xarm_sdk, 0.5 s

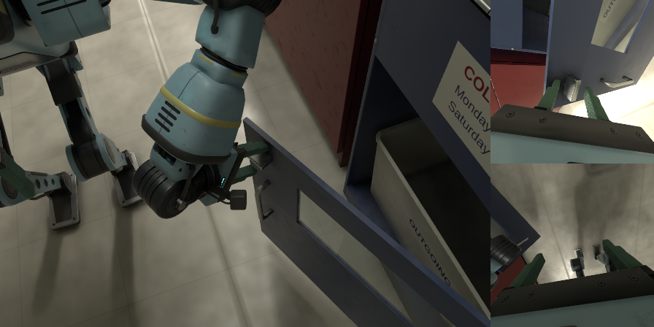R 491 87 778, 0 0 -100, 0 -100 0, 110. L 428 457 562, -33 76 -57, 21 -53 -82, 46. Camera 835 369 1223, -52 9 -85, 32 94 -10
right.set_servo_cartesian([490.5, 87.1, 778.2, -179.9, -0.1, 0.0])
right.set_gripper_position(850)
left.set_servo_cartesian([427.5, 457.4, 561.5, -124.6, 0.8, 22.7])
left.set_gripper_position(355)

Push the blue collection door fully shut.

right.set_servo_cartesian([491.0, 87.0, 777.0, -180.0, 0.0, 0.0])
left.set_servo_cartesian([385.7, 565.1, 554.9, -108.6, 1.0, 13.7])
left.set_gripper_position(324)
